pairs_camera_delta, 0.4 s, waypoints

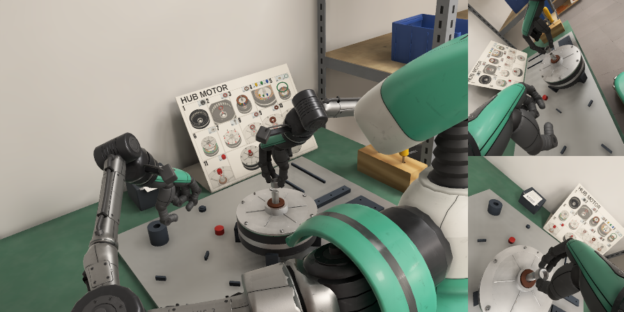R 95 52 1078, 9 88 46, -55 -34 76, 18, tips 15 29 125, 24 61 126, 6 62 125, -10 43 56, -22 42 51. L -107 125 972, 10 88 46, -62 42 -67, 16, tips 17 -25 106, 17 -69 108, 6 -44 74, -10 -40 66, -21 -39 60. Base. Camera 742, -9 -88 -46

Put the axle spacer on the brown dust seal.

R: position x=-3 y=+9 z=+1 rotation rx=-0.1 ry=-0.1 rz=+0.1 grip=-14 thumb thumb_x=+1 thumb_y=+12 thumb_z=-4 index index_x=-1 index_y=-6 index_z=-2 middle middle_x=+0 middle_y=-5 middle_z=-2 ring ring_x=+0 ring_y=-1 ring_z=+0 little little_x=+0 little_y=+0 little_z=+0 | L: position x=+0 y=+0 z=+0 grip=-1 thumb thumb_x=+0 thumb_y=+0 thumb_z=+0 index index_x=+0 index_y=+0 index_z=+0 middle middle_x=+0 middle_y=+0 middle_z=+0 ring ring_x=+0 ring_y=+0 ring_z=+0 little little_x=+0 little_y=+0 little_z=+0 | base forward=+0 left=+0 turn_left=+0.0
